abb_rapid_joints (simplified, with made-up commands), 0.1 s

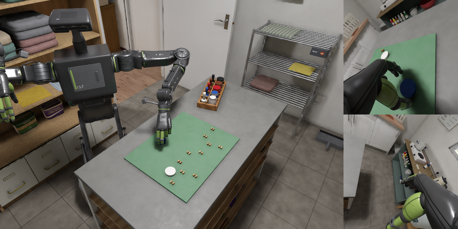R joints 125 64 -81 113 -88 97 -130, 412 -271 380, 0 0 -100, 100 0 0, 96, tips 15 -12 123, 21 106 124, 4 106 125, -13 107 122, -28 104 102. L joints 93 84 -112 125 59 -41 33, 404 304 47, 0 0 -100, -93 36 0, 67, tips 15 -6 125, 23 -87 126, 6 -88 126, -10 -40 66, -21 -39 59. Torso joints 422. Base. Camera 1272 53 908, -74 26 -62, 34 94 0
T_ROB_R: MoveAbsJ [125.0,63.8,-80.5,113.5,-87.6,97.4,-130.3], v10, fine, tool0;
T_ROB_R: g_MoveTo 96.0;
T_ROB_R: Set_thumb [14.9,-12.0,123.1];
T_ROB_R: Set_index [21.1,105.6,124.2];
T_ROB_R: Set_middle [3.9,106.3,125.3];
T_ROB_R: Set_ring [-12.5,106.7,121.6];
T_ROB_R: Set_little [-28.1,104.4,102.2];
T_ROB_L: MoveAbsJ [92.7,83.9,-111.8,125.4,59.0,-41.1,32.8], v10, fine, tool0;
T_ROB_L: g_MoveTo 66.7;
T_ROB_L: Set_thumb [14.7,-5.9,124.7];
T_ROB_L: Set_index [23.5,-87.4,125.8];
T_ROB_L: Set_middle [5.9,-87.7,125.7];
T_ROB_L: Set_ring [-9.8,-39.9,66.4];
T_ROB_L: Set_little [-21.2,-39.2,59.2];
Set_torso [422.2];
Set_base [0.0,0.0,0.0];

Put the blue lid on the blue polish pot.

T_ROB_L: MoveAbsJ [92.6,84.3,-111.8,125.7,59.0,-41.1,32.6], v20, fine, tool0;
T_ROB_L: g_MoveTo 66.5;
T_ROB_L: Set_index [24.1,-88.1,126.2];
T_ROB_L: Set_middle [5.9,-87.5,125.6];
T_ROB_L: Set_ring [-9.8,-40.8,65.7];
T_ROB_L: Set_little [-20.9,-39.1,59.3];
